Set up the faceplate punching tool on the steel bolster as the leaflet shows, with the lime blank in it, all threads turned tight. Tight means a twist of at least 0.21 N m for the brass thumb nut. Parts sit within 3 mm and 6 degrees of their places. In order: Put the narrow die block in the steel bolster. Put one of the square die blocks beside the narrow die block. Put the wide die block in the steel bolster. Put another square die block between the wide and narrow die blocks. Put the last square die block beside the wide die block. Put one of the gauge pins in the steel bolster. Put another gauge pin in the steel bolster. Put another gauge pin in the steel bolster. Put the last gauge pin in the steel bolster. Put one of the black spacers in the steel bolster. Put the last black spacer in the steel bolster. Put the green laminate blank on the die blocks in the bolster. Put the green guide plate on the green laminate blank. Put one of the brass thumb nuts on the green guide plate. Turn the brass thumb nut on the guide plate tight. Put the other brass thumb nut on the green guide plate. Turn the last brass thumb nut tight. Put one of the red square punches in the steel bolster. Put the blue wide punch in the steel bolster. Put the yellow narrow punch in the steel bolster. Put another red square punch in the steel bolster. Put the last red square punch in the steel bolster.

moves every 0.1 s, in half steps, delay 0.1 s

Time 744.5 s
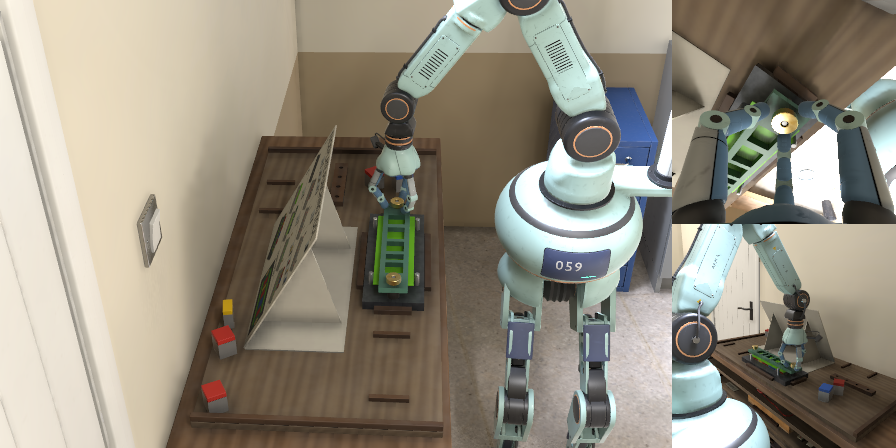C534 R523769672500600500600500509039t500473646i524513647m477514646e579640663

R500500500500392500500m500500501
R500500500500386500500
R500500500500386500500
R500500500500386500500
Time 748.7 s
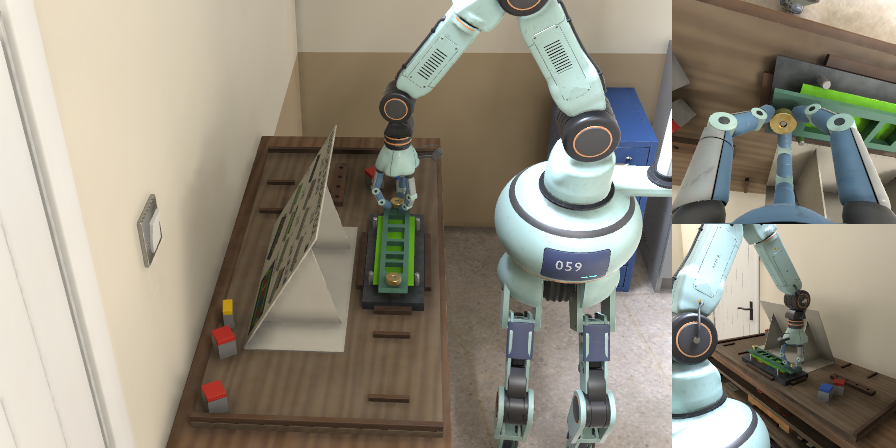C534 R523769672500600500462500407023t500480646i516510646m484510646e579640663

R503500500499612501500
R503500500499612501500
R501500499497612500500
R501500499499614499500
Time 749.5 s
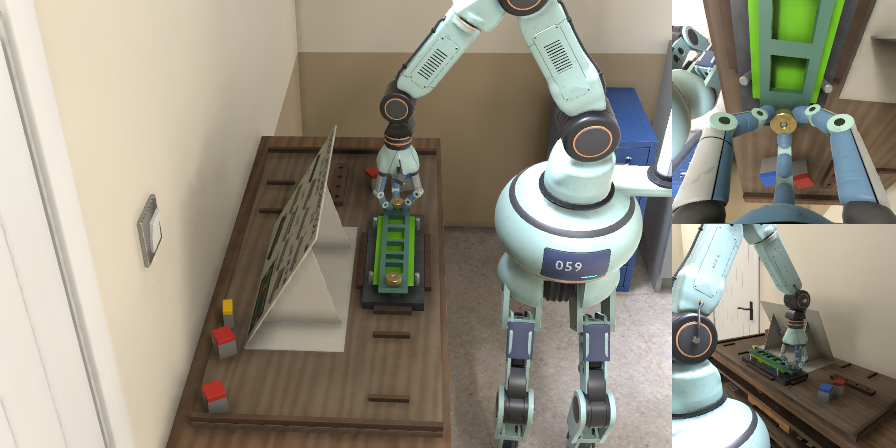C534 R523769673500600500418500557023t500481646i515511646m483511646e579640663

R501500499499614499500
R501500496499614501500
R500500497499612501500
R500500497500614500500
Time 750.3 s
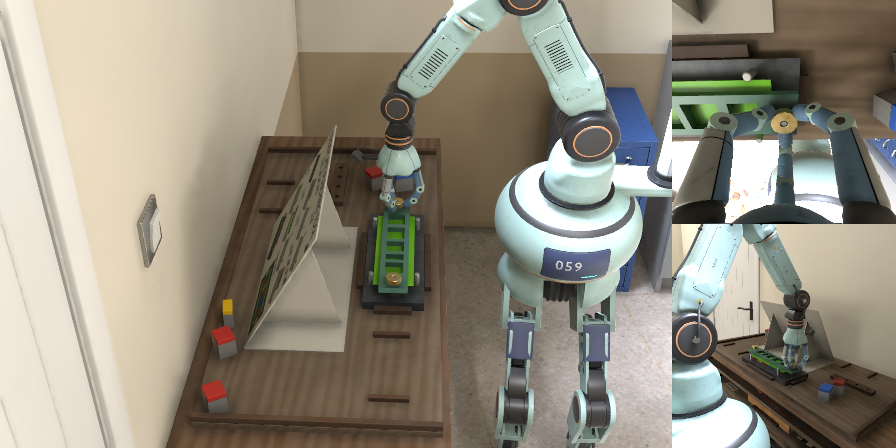C534 R523769672500600500567500575023t500480646i518508646m485511646e579640663

R499500499499612501500i480492489m514487491
R499500501497606500500i478494490m512489493
R497498503499568499500i476494489m510489494
Ri474496488m510487493
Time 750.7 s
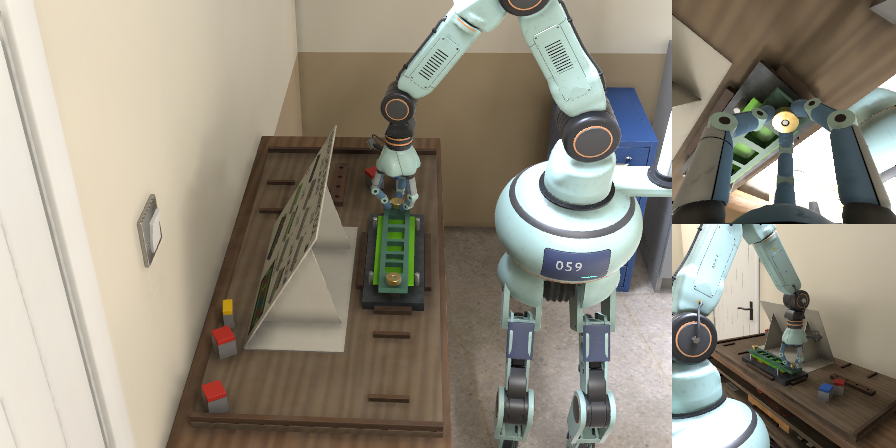C534 R523769672500600500600500507023t500481646i521504646m487511645e579640663

R501500499500504500500i475499489m511484492
R501500499
Rt500510495i483496492m509487493
Rt500503498i494500498m503496498
Rt500499500i501501500m499501500
Rt500497500i502502500m497502500
Rt500496500i504503500m495502500
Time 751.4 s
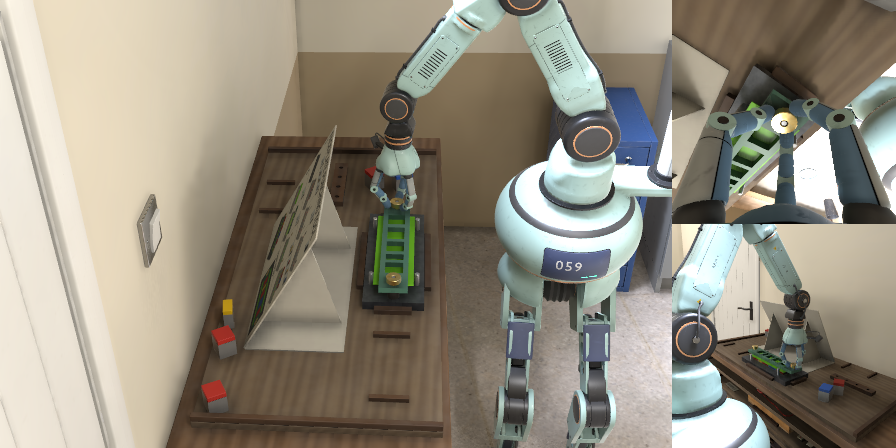C534 R523769672500600500600500502026t500479646i521504646m485513645e579640663

Rt500493500i505507500m492502501
Rt500495500i503509500m493501501
Ri501507500m495500501
R500500500500492500500
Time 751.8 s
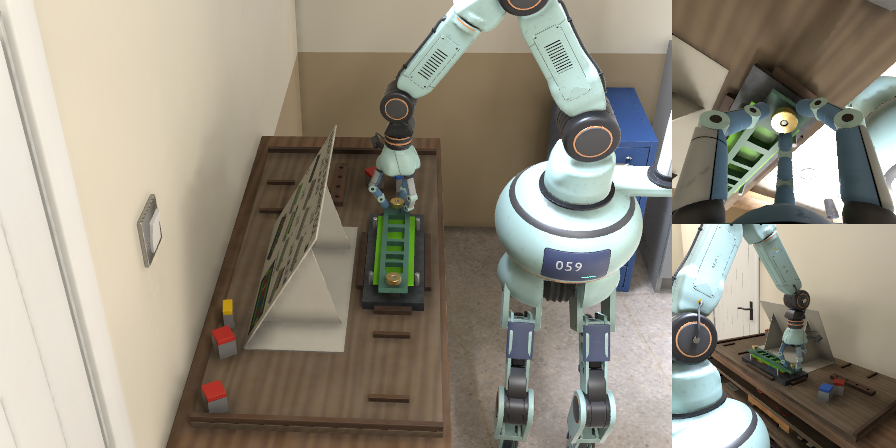C534 R523769672500600500600500502038t500473646i525511646m478514646e579640663

R500500500500452500500i499501500
R501500501500406500500
R501500501501384501500
R503500500501382501500m499500500
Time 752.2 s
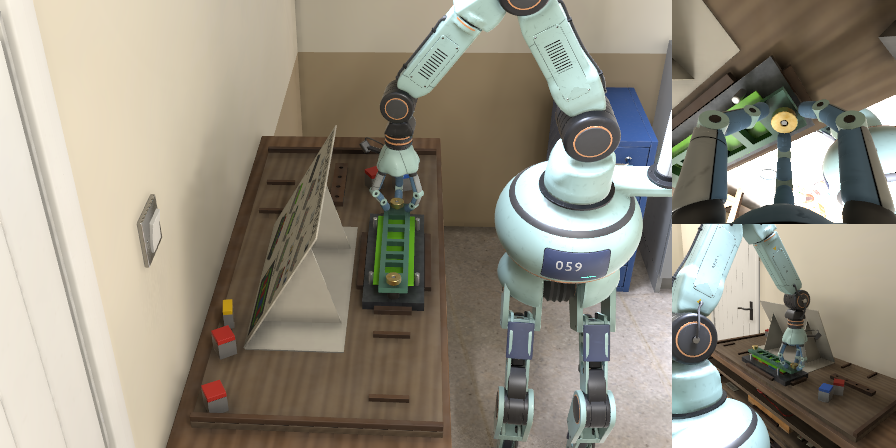C534 R523769672500600500593500538039t500472646i525513646m477514646e579640663

R503500500500382500500i500501500
R503500500500390500500t500504500i496498500m504498500
R501500501500432500500m504498500
R500500500500476500500m504498500
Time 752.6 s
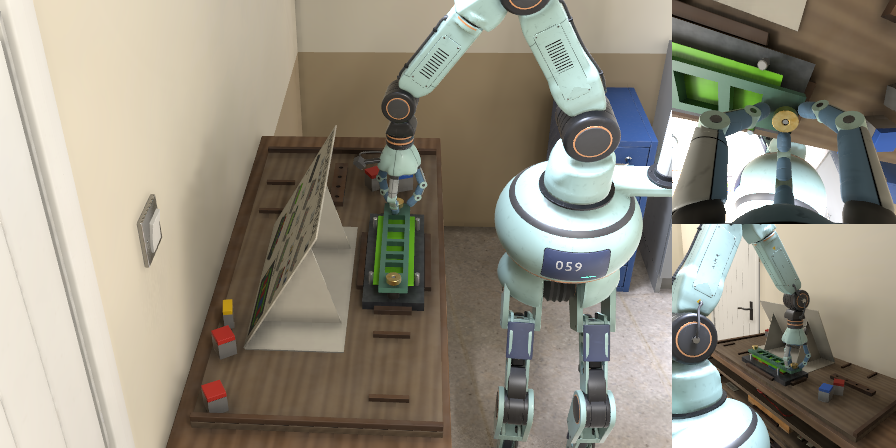C534 R524769672500600500525500597036t500474646i523513646m478513646e580640663

Rt500504500i496498500m504498500
Ri496498500m504498500
Rt500504500i501500500m504498500
Rt500504501i501501500m504497500
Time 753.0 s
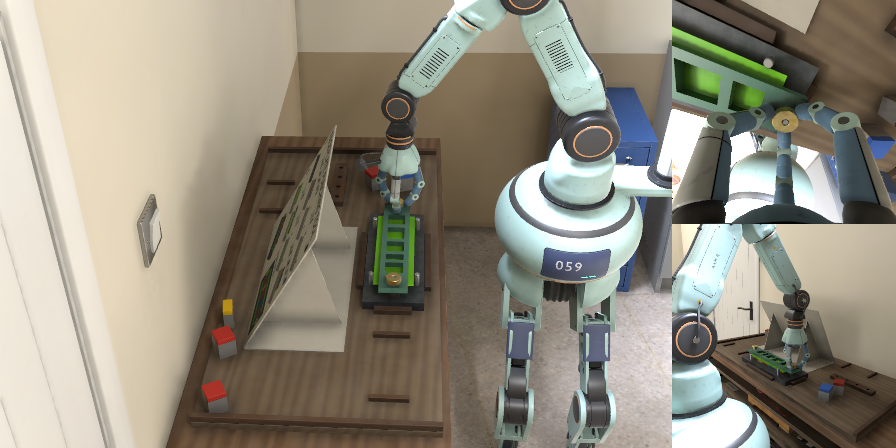C534 R523769672500600500521500598027t500479646i520512647m482511646e580640663

Rm504497500
Rt500503499i494497498m504497498
Rt500511494i483490492m514491491
R500502500t500519489i474485485m524486484
hold
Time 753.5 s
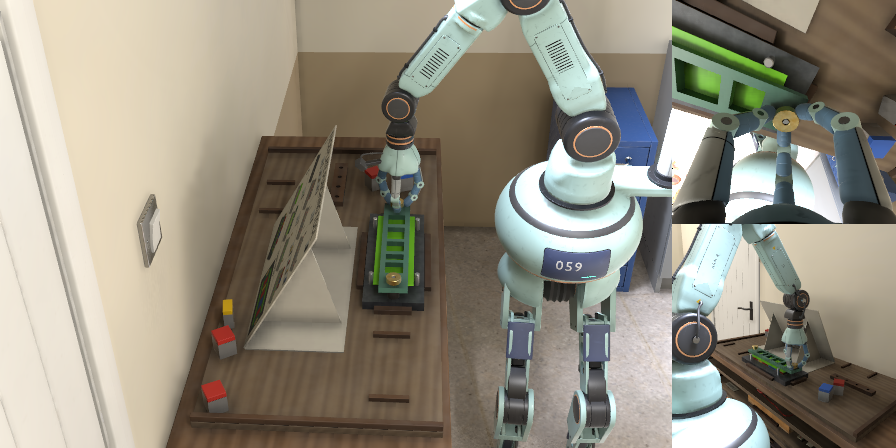C534 R524769672500600500521500598023t500481646i520511646m485509646e580640663

Rt500513493i481489490m518491490
R500498500500512500500
R500498500500524500500
R500500500500530500500i481489490m517491490
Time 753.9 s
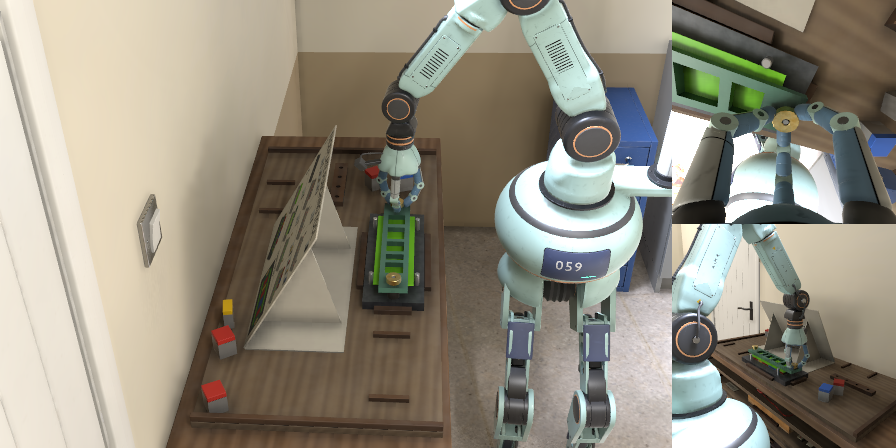C534 R524769672500600500527500596022t500482646i519511646m486508646e580640663

R500500500500530500500t500515493i479489489m518490489
R499500499500528500500t500517491i475489487m519487487
R499500499500526500500t500519489i472489484m520485485
R497500500500524500500t500520489i470489483m520483484
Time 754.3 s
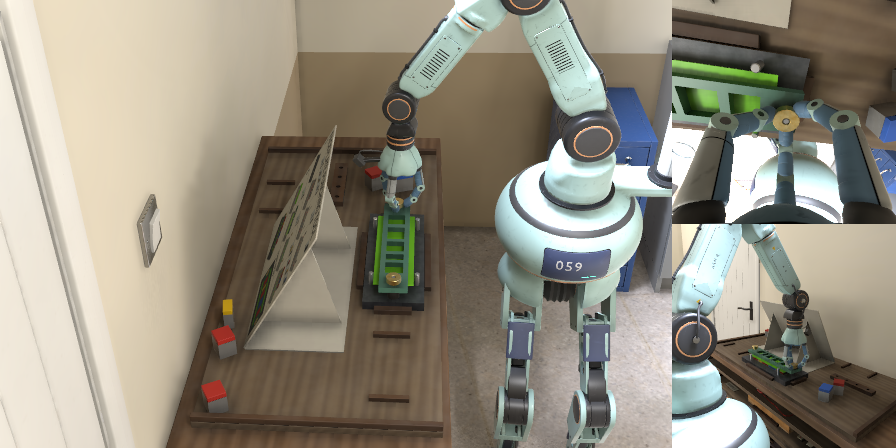C534 R524769672500600500546500589022t500482646i522508646m488510645e580640663

R497500500499524499500i469490483
R497498500499524499500i468492483m518482485
R499500501500524500500
R499500501500524500500
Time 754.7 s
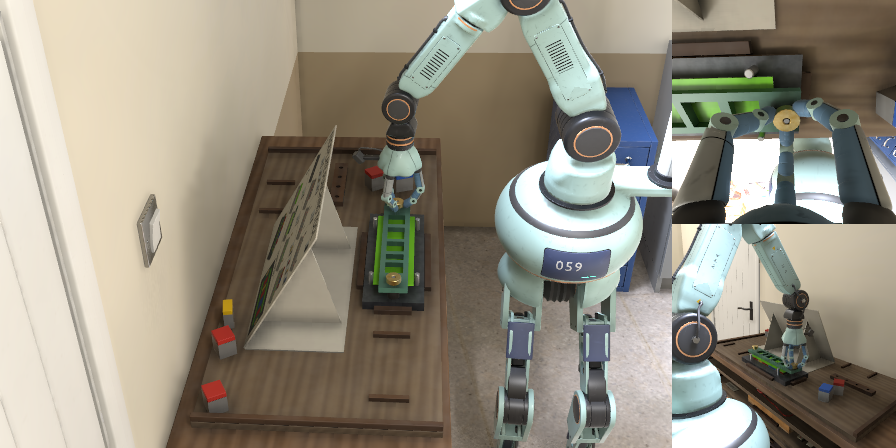C534 R524769672500600500561500580022t500482645i523507646m489510645e580640663

R499500501500524500500i466494482m517481485
R497500503500524500500
R499500501499526499500i465496482m516480485
R499500501497526500500
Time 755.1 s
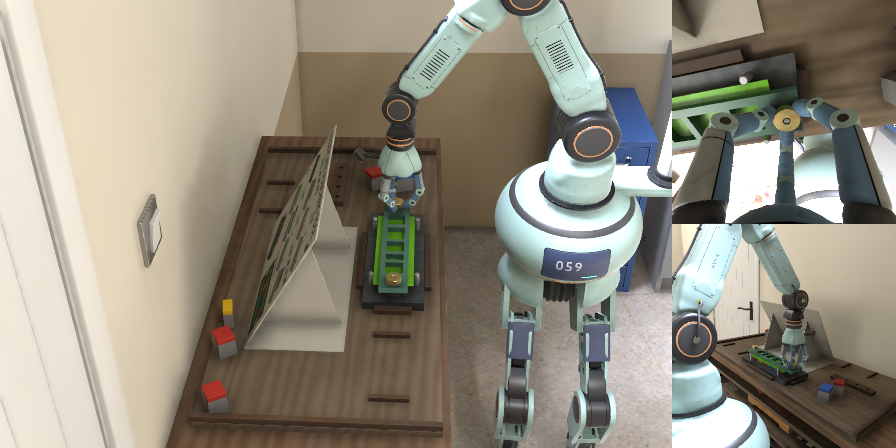C534 R524769672500600501571500570022t500482645i523506646m489510645e580640663

R497500503499526501500i464497482m515479486
R499500501500526500500
R499500501500526500500
R499500504500526500500t501519489i463499481m515478485
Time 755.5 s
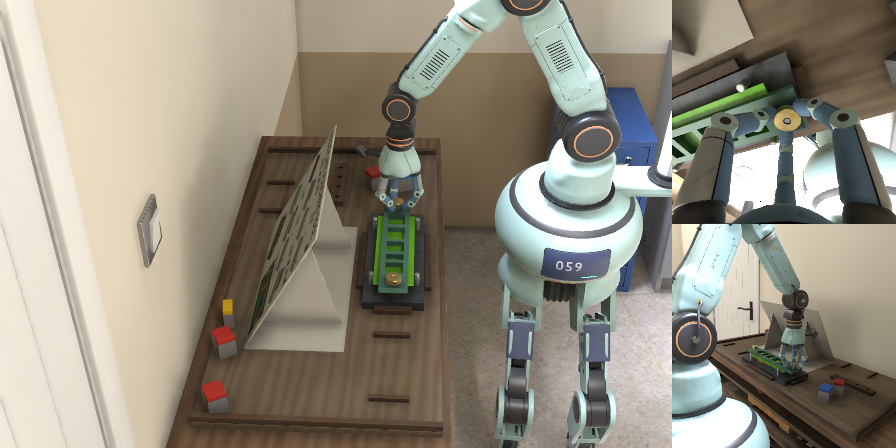C534 R523769671500600500582500557022t500482645i524506646m489510645e580640663

R500500503499526499500
R503500500499524499500t501520489i465500482m518476484
R504500498500524500500
R504500498500516500500t501519489i465502482m518475483
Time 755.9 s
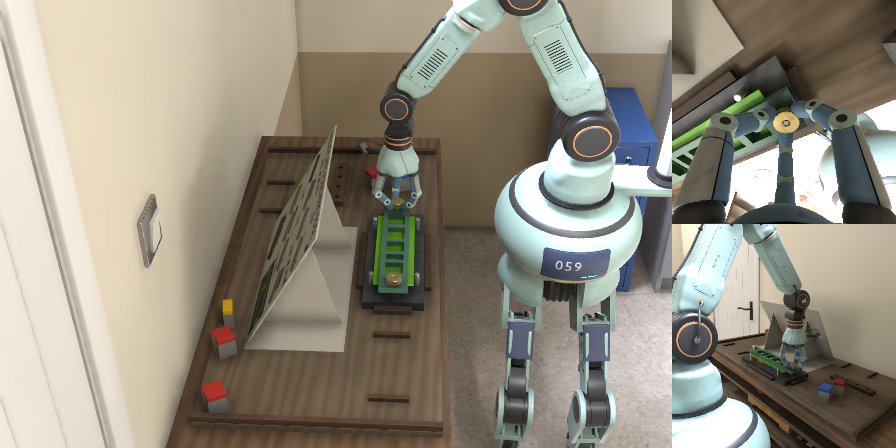C534 R523769672500600500591500540022t500482645i521506646m486511645e579640663

hold
Rt501519489i464503482m517474483
Rt501519490
Rt501515493i471500487m516481487
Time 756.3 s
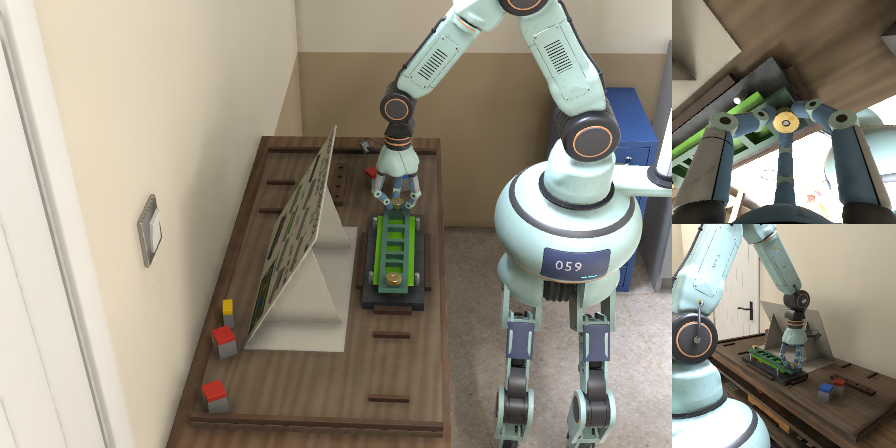C534 R523769672500600500593500537022t500482645i521506646m486511645e579640663

Rt500505498i491499497m505493497
Rt500499500i501500500m500501500
Rt500497500i503502500m498502500
Rt500496500i503504500m495502500
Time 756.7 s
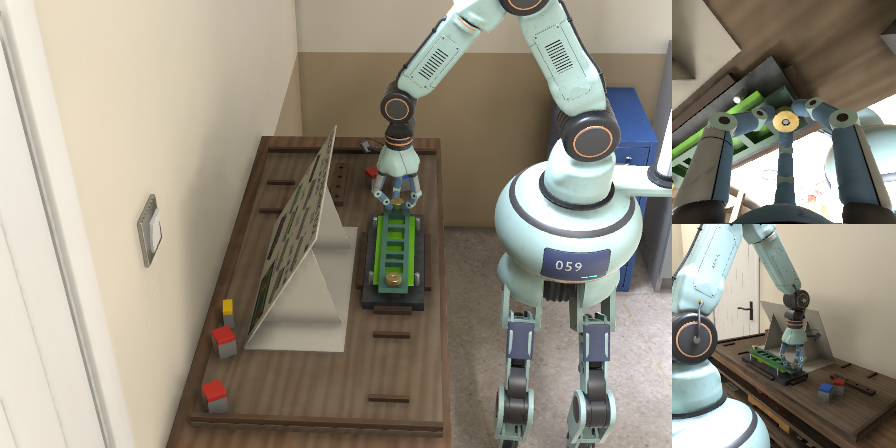C534 R523769672500600500593500536025t500480646i523505646m486512646e579640663

Rt500493500i503506500m491503500
Rt500493500i503507500m492502501
Rt500496501i500505501
R500500500500494500500i498503501
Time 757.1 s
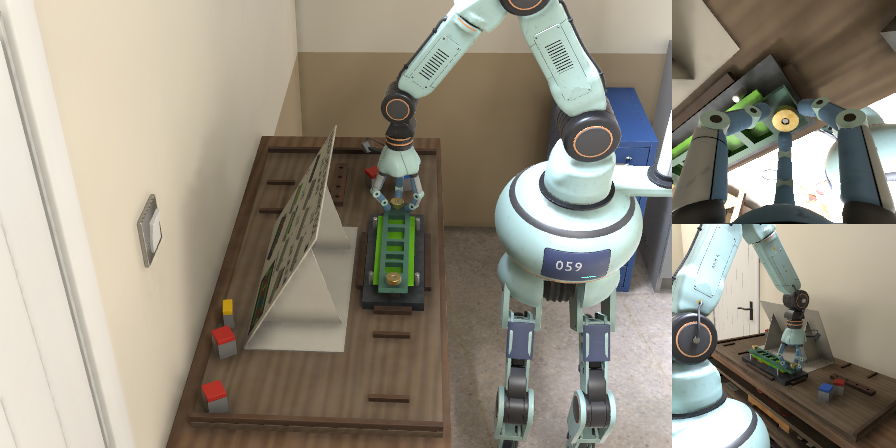C534 R523769672500600500593500536039t500473646i527512646m478514646e580640663

R500500500500464500500
R500500503500430500500i498500500m498500501
R502500504501416501500
R503500503501412501500
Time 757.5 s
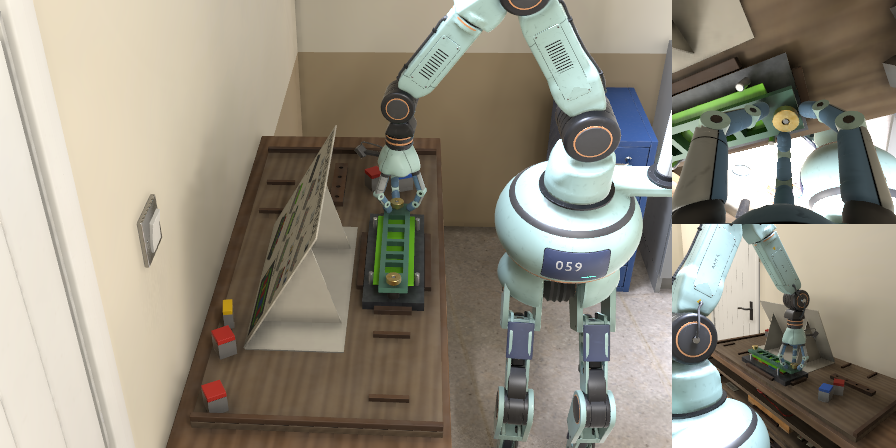C534 R523769672500600500581500559039t500472647i525514647m477514646e580640663

R503500503500412500500
R502500504500418500500t500505500i495497500m505498500
R500500503500450500500
R500500500500482500500t500505500i495497500m502500499
